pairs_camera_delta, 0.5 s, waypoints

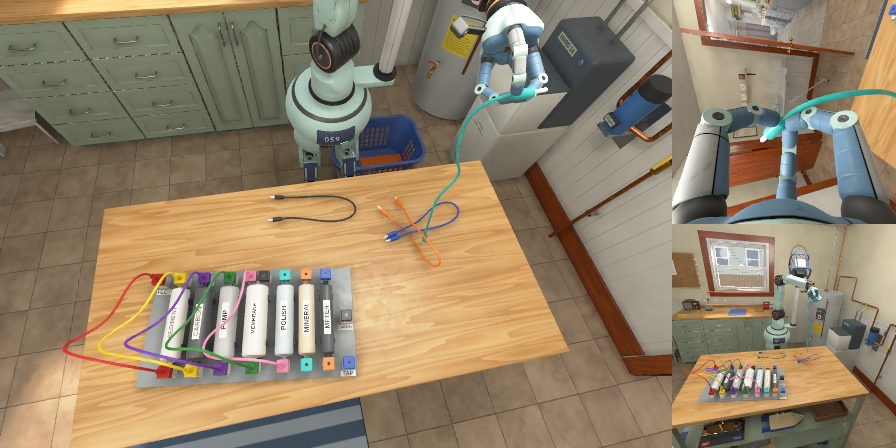R 283 -197 500, 0 99 -17, 34 16 93, 7, tips 0 -14 133, 6 6 131, -4 10 131. Base. Camera 937, 4 -44 -90

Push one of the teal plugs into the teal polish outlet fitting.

position x=+0 y=+0 z=+0 grip=-7 thumb thumb_x=+0 thumb_y=+14 thumb_z=-9 index index_x=-13 index_y=-10 index_z=-13 middle middle_x=+11 middle_y=-14 middle_z=-12
